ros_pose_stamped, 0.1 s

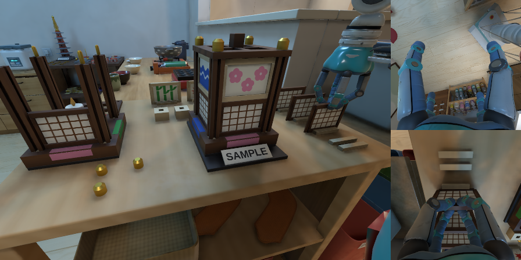R 232 -568 74, 0 0 -100, 95 30 0, 10, tips 0 -11 123, 11 0 122, 0 13 123, -14 0 122. L 337 381 333, 0 0 -100, 0 -100 0, 126, tips 0 73 123, 73 0 123, 0 -73 123, -73 0 123. Base. Head -41 30. Camera 146 -59 229, 66 -57 -50, -65 -76 0
right_pose: {position: {x: 0.2322, y: -0.5680, z: 0.0741}, orientation: {x: -0.590, y: -0.808, z: 0.001, w: 0.000}}
right_gripper: {position: 0.0101}
right_thumb: {thumb_x: 0.0000, thumb_y: -0.0107, thumb_z: 0.1227}
right_index: {index_x: 0.0114, index_y: 0.0000, index_z: 0.1221}
right_middle: {middle_x: 0.0000, middle_y: 0.0128, middle_z: 0.1230}
right_ring: {ring_x: -0.0135, ring_y: 0.0000, ring_z: 0.1222}
left_pose: {position: {x: 0.3368, y: 0.3810, z: 0.3326}, orientation: {x: 1.000, y: 0.000, z: -0.001, w: 0.000}}
left_gripper: {position: 0.1261}
left_thumb: {thumb_x: 0.0000, thumb_y: 0.0727, thumb_z: 0.1231}
left_index: {index_x: 0.0728, index_y: 0.0000, index_z: 0.1231}
left_middle: {middle_x: 0.0000, middle_y: -0.0728, middle_z: 0.1231}
left_ring: {ring_x: -0.0728, ring_y: 0.0000, ring_z: 0.1231}
base: {forward: 0.0000, left: 0.0000, turn_left: 0.000}
head: {pan: -0.711, tilt: 0.522}

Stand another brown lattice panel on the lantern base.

right_pose: {position: {x: 0.2328, y: -0.5681, z: 0.0890}, orientation: {x: -0.589, y: -0.808, z: 0.001, w: 0.000}}
right_gripper: {position: 0.0000}
right_thumb: {thumb_x: 0.0000, thumb_y: 0.0091, thumb_z: 0.1104}
right_index: {index_x: -0.0134, index_y: 0.0000, index_z: 0.1044}
right_middle: {middle_x: 0.0000, middle_y: -0.0159, middle_z: 0.1035}
right_ring: {ring_x: 0.0130, ring_y: 0.0000, ring_z: 0.1041}
left_pose: {position: {x: 0.3367, y: 0.3811, z: 0.3326}, orientation: {x: 1.000, y: 0.000, z: 0.000, w: 0.000}}
